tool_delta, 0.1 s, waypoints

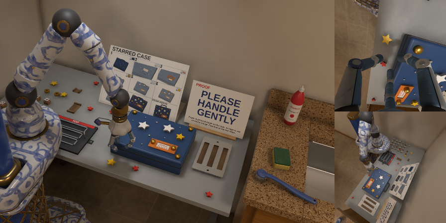R -100 1103 1112, 1 100 2, 57 -2 82, 38, tips 0 -27 147, 23 13 147, -24 14 146. Base. Camera 1215, 6 63 77, 100 -9 0

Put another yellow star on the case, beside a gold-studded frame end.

R512484518501500510501t500500500i500499500m499500501 B500500500
